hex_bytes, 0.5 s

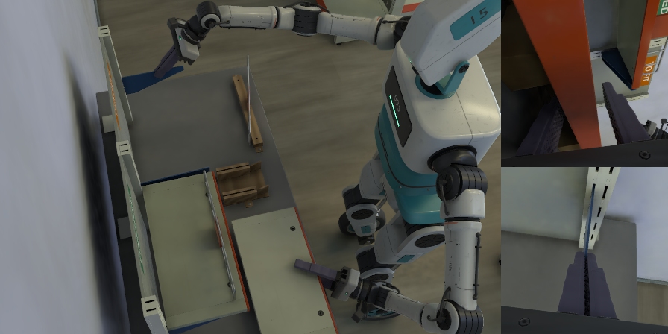R -255 1318 1148, -62 77 -17, -25 1 97, 2. L 167 1491 577, -95 -6 31, 7 -100 2, 49. Base. Camera 2341, 2 85 52, 100 -2 0

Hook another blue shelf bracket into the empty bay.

7B58008517EC8267F5D777FD8027FA800800800E8C800800800
